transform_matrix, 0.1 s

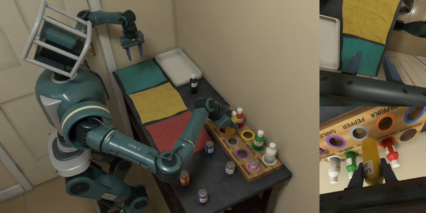R 616 -277 935, 64 -2 -77, 9 100 5, 38. L 373 246 1056, 1 -1 -100, -100 -1 -1, 50. Base. Camera 89 -1001 1897, 21 69 -69, 92 -38 -11
right matrix: -0.764 0.085 0.640 0.616 0.095 0.995 -0.019 -0.277 -0.639 0.046 -0.768 0.935; gripper: 0.038
left matrix: 0.007 -1.000 0.012 0.373 -1.000 -0.007 -0.007 0.246 0.007 -0.012 -1.000 1.056; gripper: 0.050
base: 0.000 0.000 0.000

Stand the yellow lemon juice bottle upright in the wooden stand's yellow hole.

right matrix: -0.747 0.055 0.662 0.624 0.051 0.998 -0.026 -0.287 -0.662 0.014 -0.749 0.932; gripper: 0.032
